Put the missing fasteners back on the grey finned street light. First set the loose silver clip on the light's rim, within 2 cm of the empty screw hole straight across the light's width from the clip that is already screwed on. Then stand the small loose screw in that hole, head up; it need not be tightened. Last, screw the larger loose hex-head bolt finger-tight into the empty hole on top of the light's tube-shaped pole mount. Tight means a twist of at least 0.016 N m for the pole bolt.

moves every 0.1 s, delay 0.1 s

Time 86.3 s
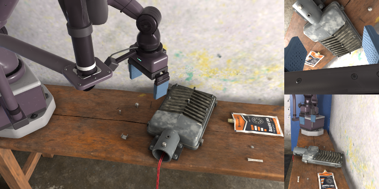C542 R503617391500600500439500579094e437535409

hold
R496507500499503502500
R490519501497508504500
R483533501496513507500
R477546501495519510500
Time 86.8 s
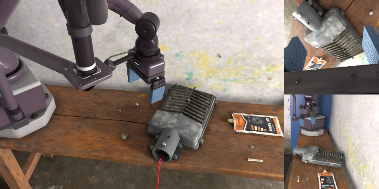C542 R500622391496600497446500584094e438536410

R475553501494522512500
R475554500495522513500
R478547498496519511500
R483536498498514508500
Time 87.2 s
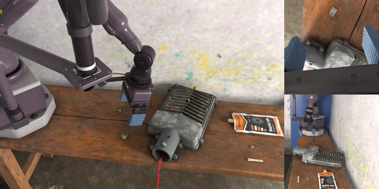C542 R489645391476597494476500597094e448545412

R490521499499509505500
R496508499
hold
hold
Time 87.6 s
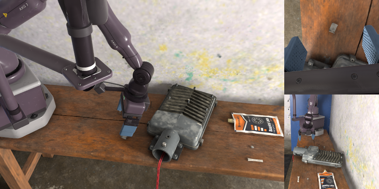C542 R485653391469595496487500599094e453552412

R500500500500501501500
R501504500500505503500
R501509500500511506460
R500514500500518510460
R500518500501522514460
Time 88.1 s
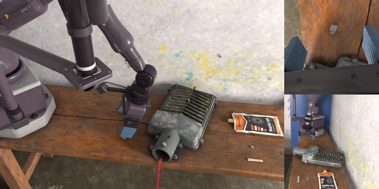C542 R485655391465594498495500600093e455555412

R500520500502524515460
R500520500503524513500
R499518499503519510500
R499516499503512507500
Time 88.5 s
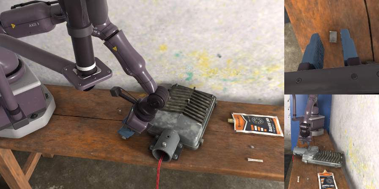C542 R485663391448584517530500595031e461571406

R500512500502506503500
R500508500
R500504500
hold
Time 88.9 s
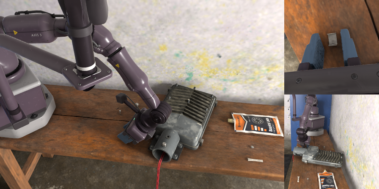C542 R485669391445580525542500591031e462579403

hold
hold
R500499501500500500480
hold
R500500500
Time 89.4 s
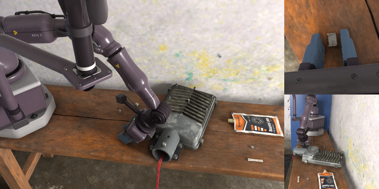C542 R485669391445580525541500591018e462579403

hold
hold
R499498500498500497500
R499496500496500492500
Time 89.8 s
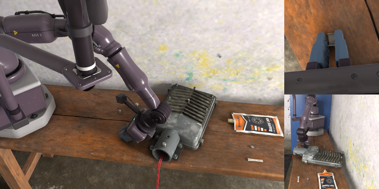C542 R485669391446580525541500591014e462579403

R498495501493500485500
R497494501490500479500
R497495502488500474500
R497497502487500471500
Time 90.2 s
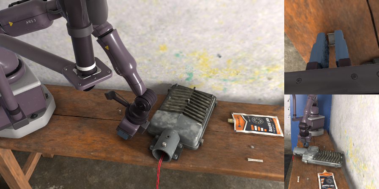C542 R484667391469594514541500591014e459565407

R496499502487500470500
R496500502486500470500
R495500501486500470500
R495500500486500471500
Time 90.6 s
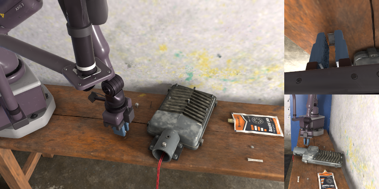C542 R482666392514599494541500591014e451550409

R496501500486501472500e500505484
R498502501488500473500e511516498
R499503503491499478500
R499504501494500485500
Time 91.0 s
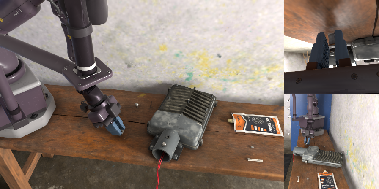C542 R480667393552582477541500591014e450551402

R500504500496500490500
R500503500497500494500
hold
R500500499499500499510
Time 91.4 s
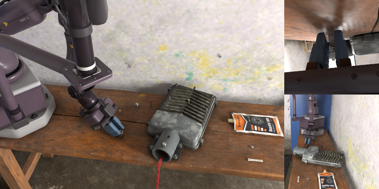C542 R480668393562573472541500591014e454558402

R500500500500500500500
hold
R500500500
hold
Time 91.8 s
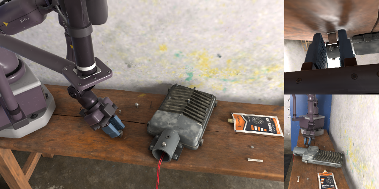C542 R480668393562573472541500591024e454558402

R502500499502500504500
R504501498504500509500
R506501496507500515500
R507501496509500520500
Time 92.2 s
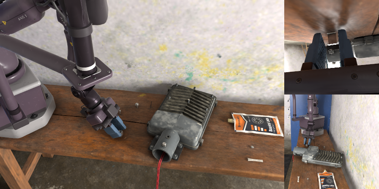C542 R481669393555580475541500591024e453556402

R508501496510500522500
R507502497510500523500
R506503498510500523500
R505504499510500522500
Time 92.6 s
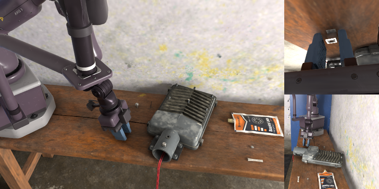C542 R485670391525596489541500591024e451551404

R503504499509500518500
R502503499506500513500
R501502499503500507500
R500501500501500503500
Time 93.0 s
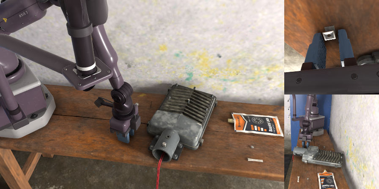C542 R486671390501600500541500591024e454555406

hold
hold
R500500501500499499500
R501500501500498499500
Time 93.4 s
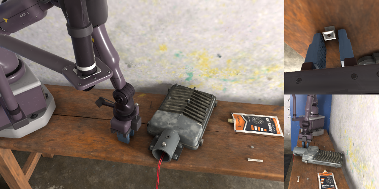C542 R486671390500600500541500591024e454556406

R501500501500498500500
R500500501500498500500
R500500501
hold
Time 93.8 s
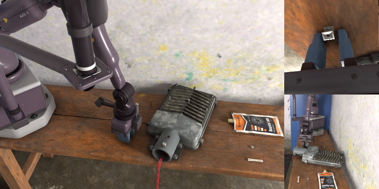C542 R486671391500600500539500592024e454556406

R500500500500500500488
hold
hold
hold
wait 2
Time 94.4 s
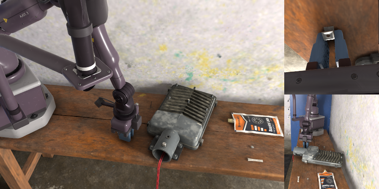C542 R486671391500600500539500592014e454556406

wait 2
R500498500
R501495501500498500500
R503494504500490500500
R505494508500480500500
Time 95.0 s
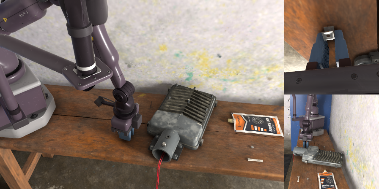C542 R487670391500600500536500593014e454555406

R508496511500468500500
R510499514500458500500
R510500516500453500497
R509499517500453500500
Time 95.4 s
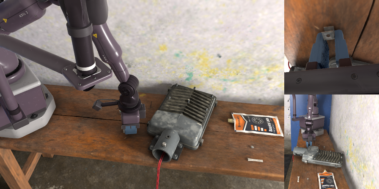C542 R490669397500600500483500599014e453555406

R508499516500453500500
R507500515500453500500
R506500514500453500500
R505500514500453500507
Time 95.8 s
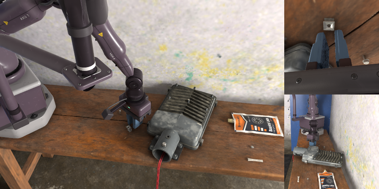C542 R494668404500600500422500562014e454556404

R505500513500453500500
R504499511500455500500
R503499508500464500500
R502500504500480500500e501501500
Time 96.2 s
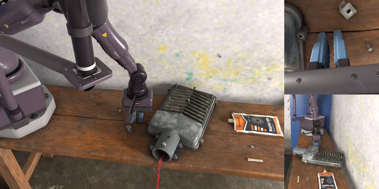C542 R496668409500600500400500498011e454557401

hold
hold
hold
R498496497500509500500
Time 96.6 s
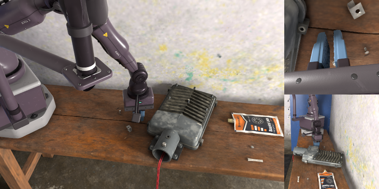C542 R496668409500600500401500487011e454558401

R496492494500519500513
R496492493500529500500
R497495492500537500500
R499499491500541500500
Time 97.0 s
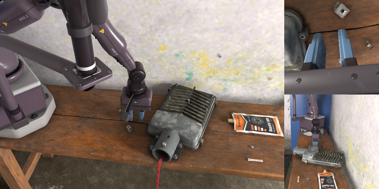C542 R494665407500600500402500521024e453555402

R499501490500542500500
R499503491500540500500
R498504491500535500500
R498508493500523500500
